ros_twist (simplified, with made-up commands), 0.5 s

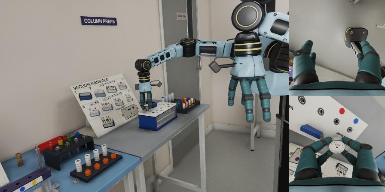R 582 -184 118, 0 0 -100, 4 100 0, 22, tips 19 -19 130, 19 19 130, -19 17 130, -19 -17 130. L 291 418 265, 0 0 -100, 0 -100 0, 112, tips 19 66 131, 19 -66 131, -19 -66 131, -19 66 131. Base. Camera 510 972 451, 7 -97 -23, -99 -5 -9

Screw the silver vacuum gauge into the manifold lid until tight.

right_twist: {linear: {x: 0.000, y: 0.001, z: -0.001}, angular: {x: 0.00, y: 0.00, z: -0.29}}
right_gripper: {position: 0.007}
right_thumb: {thumb_x: 0.000, thumb_y: 0.000, thumb_z: 0.000}
right_index: {index_x: 0.002, index_y: -0.001, index_z: 0.000}
right_middle: {middle_x: 0.002, middle_y: -0.001, middle_z: 0.000}
right_ring: {ring_x: 0.002, ring_y: -0.002, ring_z: 0.001}
left_twist: {linear: {x: 0.000, y: 0.000, z: 0.000}, angular: {x: 0.00, y: 0.00, z: 0.00}}
left_gripper: {position: 0.112}
left_thumb: {thumb_x: 0.000, thumb_y: 0.000, thumb_z: 0.000}
left_index: {index_x: 0.000, index_y: 0.000, index_z: 0.000}
left_middle: {middle_x: 0.000, middle_y: 0.000, middle_z: 0.000}
left_ring: {ring_x: 0.000, ring_y: 0.000, ring_z: 0.000}
cmd_vel: {linear: {x: 0.000, y: 0.000}, angular: {z: 0.000}}
